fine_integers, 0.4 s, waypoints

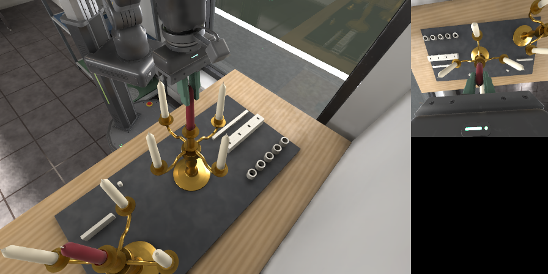R 520 -431 407, 8 -4 -100, -45 -89 0, 16. Camera 649 -738 742, -16 54 -83, 94 33 4
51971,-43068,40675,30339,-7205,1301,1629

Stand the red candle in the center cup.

51944,-43080,39700,30337,-7206,1319,32
